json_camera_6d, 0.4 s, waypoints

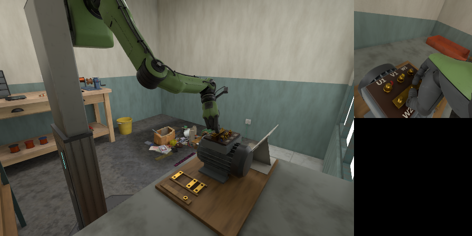R 173 62 686, 27 95 15, -29 23 -93, 3, tips 17 34 106, 18 58 108, 6 45 62, -11 43 56. Base. Camera 469, -1 -95 -32
{"arm": {"position": [0.173, 0.062, 0.686], "rotation": [0.918, -0.204, -0.341, -0.295, 0.225, -0.929], "gripper": 0.003, "thumb": [0.017, 0.034, 0.106], "index": [0.018, 0.058, 0.108], "middle": [0.006, 0.045, 0.062], "ring": [-0.011, 0.043, 0.056]}, "base": [0.000, 0.000, 0.000]}

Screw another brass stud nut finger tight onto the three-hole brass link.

{"arm": {"position": [0.174, 0.062, 0.686], "rotation": [0.900, -0.208, -0.384, -0.338, 0.227, -0.913], "gripper": 0.008, "thumb": [0.017, 0.030, 0.106], "index": [0.017, 0.062, 0.108], "middle": [0.006, 0.045, 0.062], "ring": [-0.011, 0.043, 0.056]}, "base": [0.000, 0.000, 0.000]}
